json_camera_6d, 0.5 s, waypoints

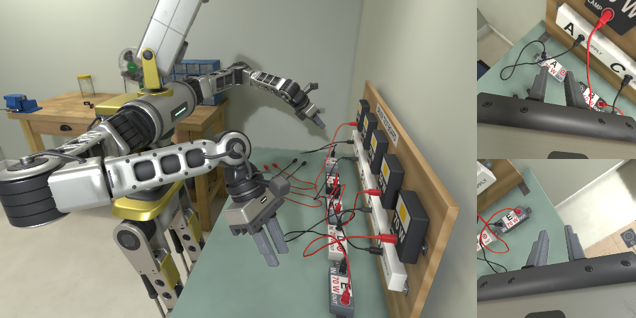R 69 171 534, 41 90 15, -57 38 -73, 27. L 332 -143 1202, 67 56 48, 26 42 -87, 27. Base. Camera 1474, -3 -90 -44
{"right": {"position": [0.069, 0.171, 0.534], "rotation": [0.715, -0.215, -0.665, -0.568, 0.377, -0.732], "gripper": 0.027}, "left": {"position": [0.332, -0.143, 1.202], "rotation": [0.691, -0.710, -0.137, 0.263, 0.424, -0.867], "gripper": 0.027}, "base": [0.000, 0.000, 0.000]}

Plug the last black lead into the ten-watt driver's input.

{"right": {"position": [0.069, 0.171, 0.534], "rotation": [0.715, -0.215, -0.665, -0.568, 0.377, -0.732], "gripper": 0.027}, "left": {"position": [0.277, -0.046, 1.268], "rotation": [0.475, -0.859, 0.191, 0.746, 0.279, -0.604], "gripper": 0.027}, "base": [0.000, 0.000, 0.000]}
